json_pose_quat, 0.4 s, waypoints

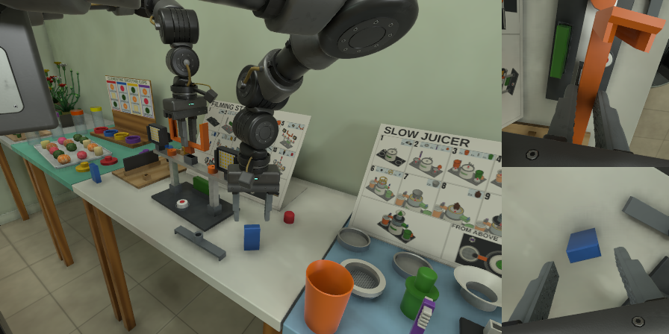R 444 -207 100, -1 0 -100, -80 60 0, 60. L 429 57 213, 0 0 -100, -99 -16 0, 18. Base. Camera 109 -587 448, 60 69 -41, 76 -65 2
{"right": {"position": [0.444, -0.207, 0.100], "rotation": [0.003, 0.447, -0.895, -0.001], "gripper": 0.060}, "left": {"position": [0.429, 0.057, 0.213], "rotation": [0.000, 0.763, -0.647, 0.002], "gripper": 0.018}, "base": [0.000, 0.000, 0.000]}

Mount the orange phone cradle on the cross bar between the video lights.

{"right": {"position": [0.444, -0.208, 0.100]}, "left": {"position": [0.429, 0.056, 0.210], "rotation": [0.000, 0.763, -0.646, 0.002], "gripper": 0.013}}
